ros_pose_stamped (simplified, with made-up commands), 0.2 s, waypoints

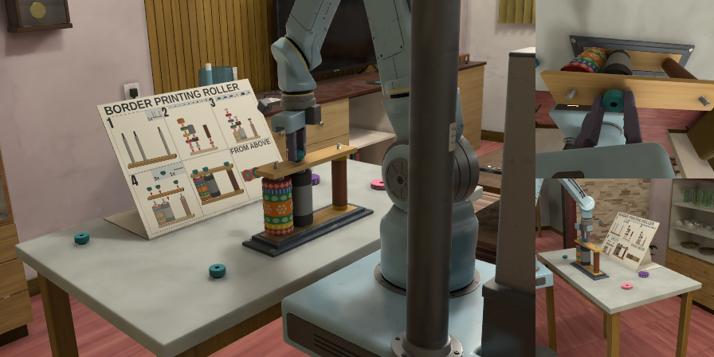R 405 -68 175, 0 0 -100, 29 -96 0, 27. Base. Camera -436 779 489, 71 -64 -30, -68 -73 -5
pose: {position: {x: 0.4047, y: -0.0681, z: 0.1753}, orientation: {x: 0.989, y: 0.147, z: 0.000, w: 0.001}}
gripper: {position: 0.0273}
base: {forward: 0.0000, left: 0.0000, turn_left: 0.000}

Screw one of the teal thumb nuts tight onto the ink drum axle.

pose: {position: {x: 0.3994, y: -0.0684, z: 0.1753}, orientation: {x: 0.999, y: -0.043, z: 0.000, w: 0.000}}
gripper: {position: 0.0177}
base: {forward: 0.0000, left: 0.0001, turn_left: 0.000}
